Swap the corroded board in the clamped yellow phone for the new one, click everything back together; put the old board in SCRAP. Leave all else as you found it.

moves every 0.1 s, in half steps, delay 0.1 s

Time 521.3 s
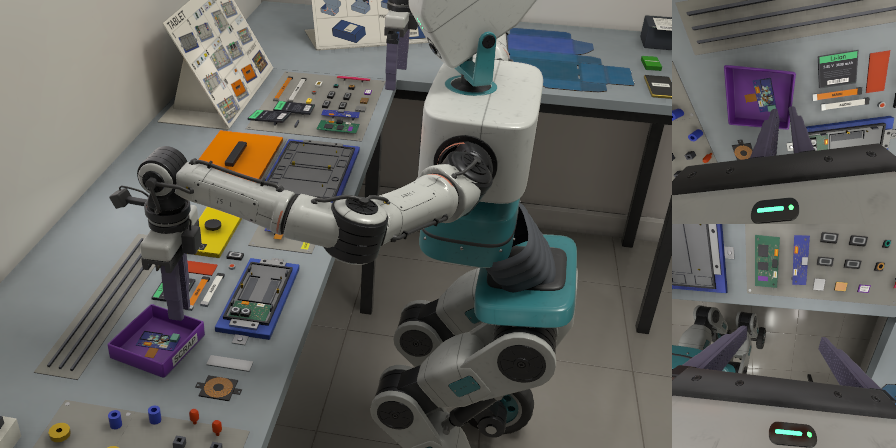C533 R543693723500600500526500597128e602659754 L443714522500600500519500598019e514663502

L548498592
L550500593e505494498
L549500595
L549500595
L549500595
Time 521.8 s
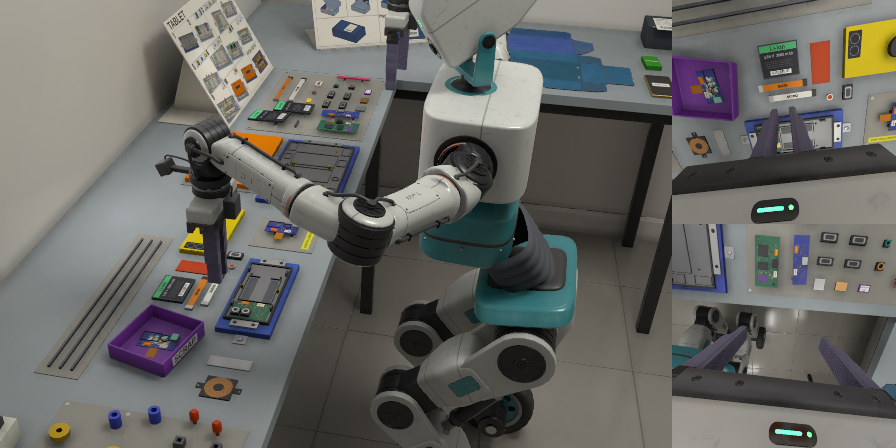C533 R543693723500600500526500597128e602659754 L457714547500600500519501598019e514662501

L549500595
L548500596e477482523
L549502595e475476528
L548500592e470478535
L547500594e468476541
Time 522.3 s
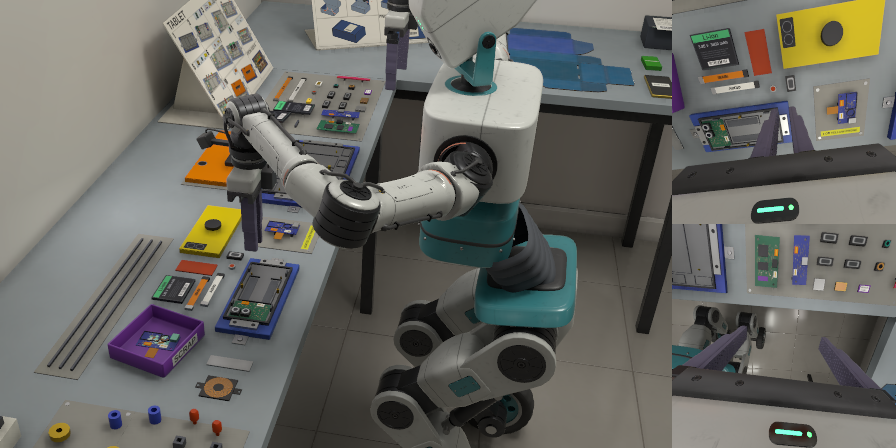C533 R543693723500600500526500597128e602659754 L469714569500600500519500598019e510658506

L549500595
L549502590
L544504586
L537508572
L526510552
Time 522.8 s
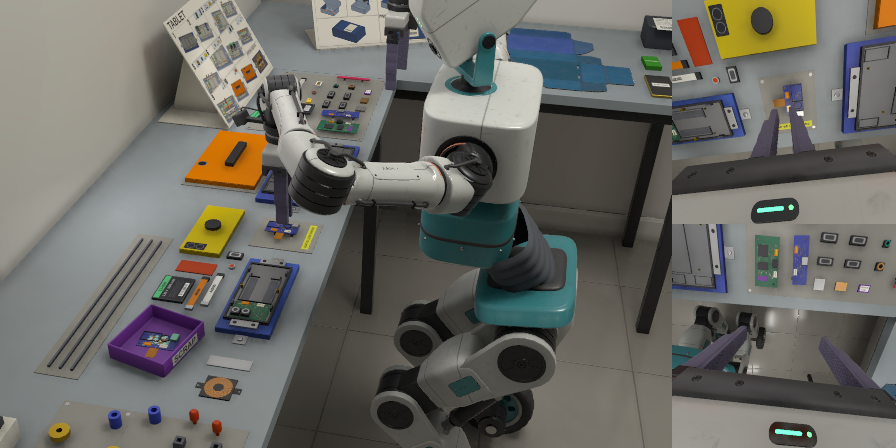C533 R543693723500600500526500597128e602659754 L483715595501600500519500598019e499651522

L514510528
L506506511
Le502494501
hold
hold
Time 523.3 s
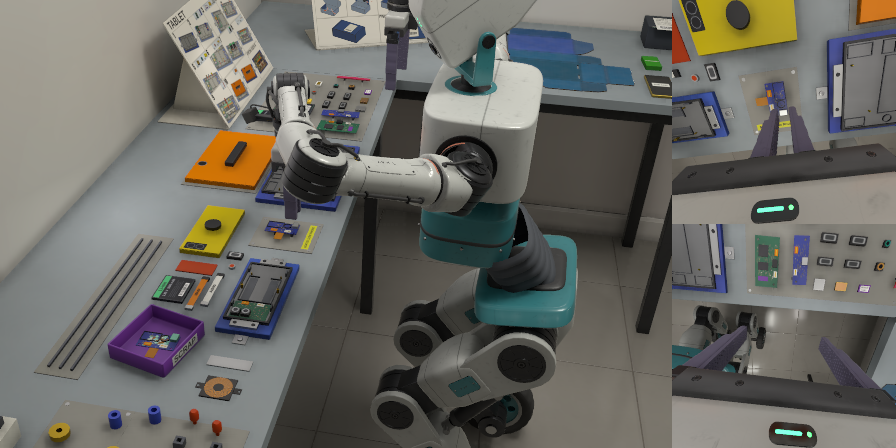C533 R543693723500600500526500597128e602659754 L485716599501600500519500598019e497650525

hold
L499518497
L499534497499500502500
L499534497
L501522498
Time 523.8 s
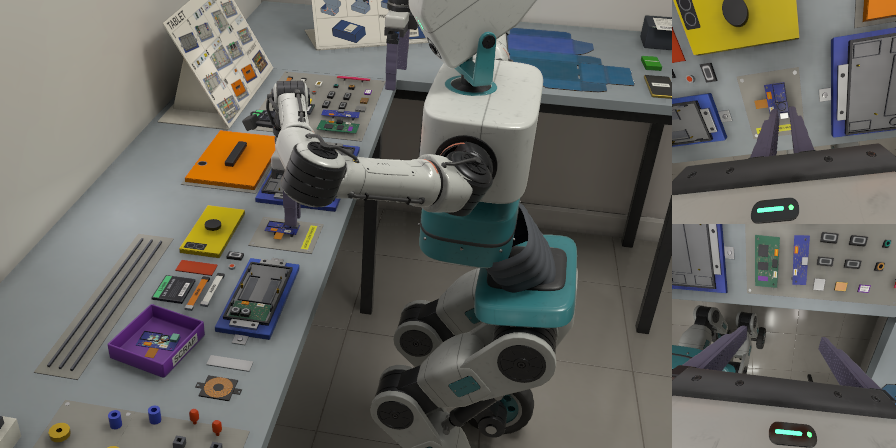C533 R543693723500600500526500597128e602659754 L485721599500600500519500598019e497652525

L501512498
L500504500
hold
hold
L500502500500500500481
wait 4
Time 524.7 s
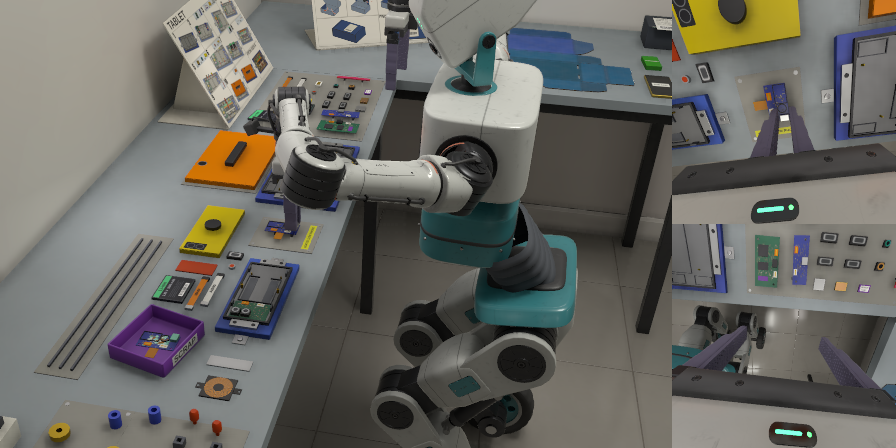C533 R543693723500600500526500597128e602659754 L485723599500600500519500598019e497653525

hold
L500498500
L500492500
L499476493
L498458480
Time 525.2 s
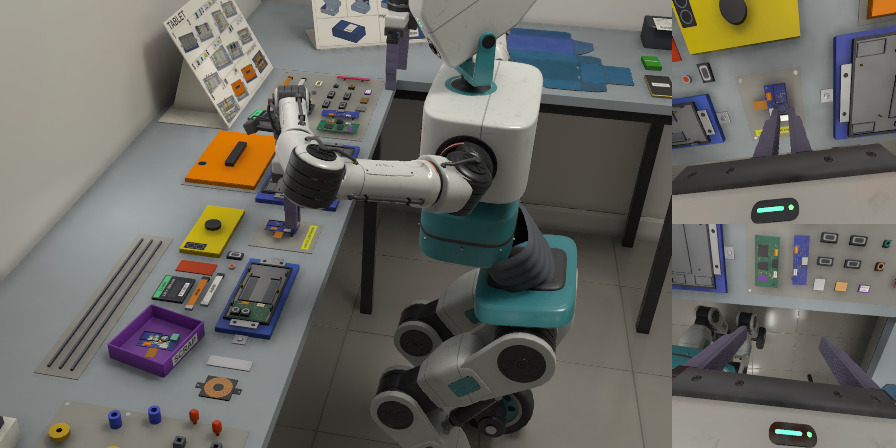C533 R543693723500600500526500597128e602659754 L484721598500600500519500598015e497652524

L495454455501500498500
L492466421
L491482398501500498500e557522422
L491494392501500498500e562528424
L491502392499500497500
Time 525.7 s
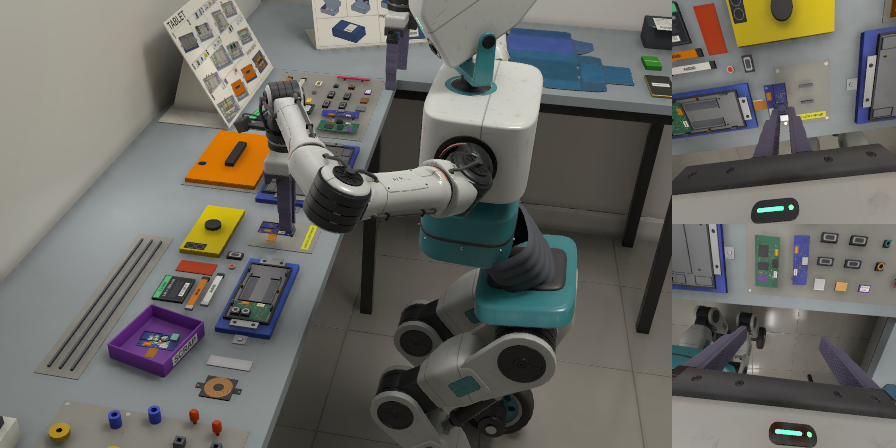C533 R543693723500600500526500597128e602659754 L482713577501600502519498598015e510656507

L490508396499500497500
L493516414
L495524446
L498522473
L498512490
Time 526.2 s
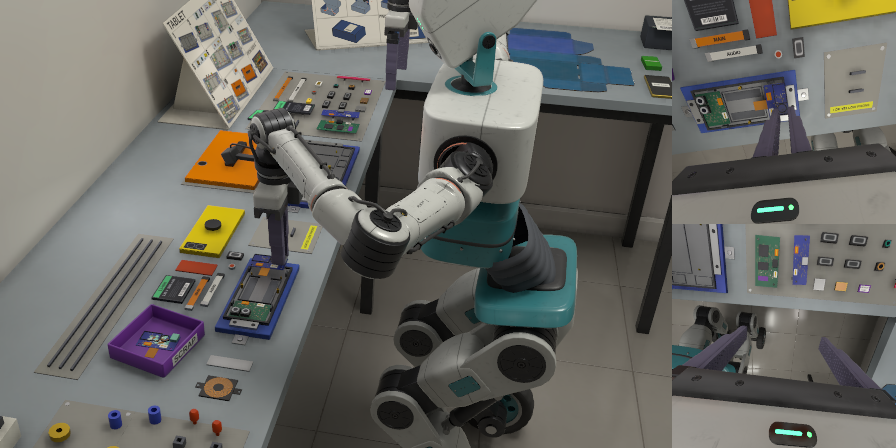C533 R543693723500600500526500597128e602659754 L481717558502600502519498598015e521665496

hold
L500500500
hold
L500502500
L500506500
L500510500500498500500
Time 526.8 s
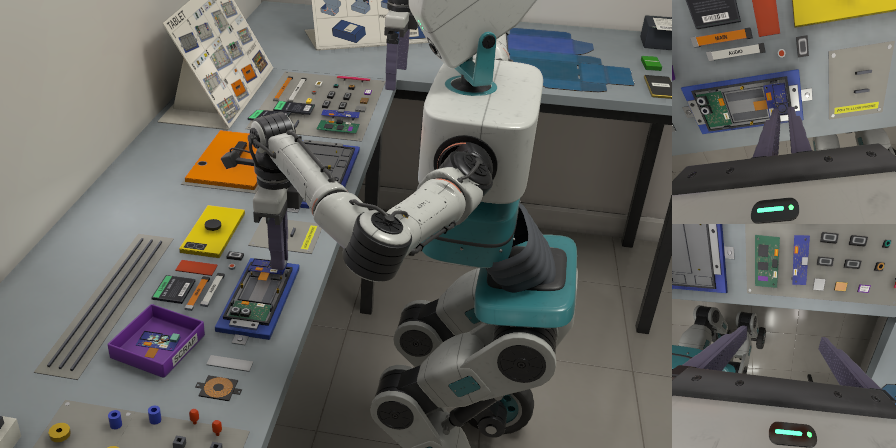C533 R543693723500600500526500597128e602659754 L481718558502600501519498598015e521666496

L500516500
L500520500
L500524500
L500518500
L500508500
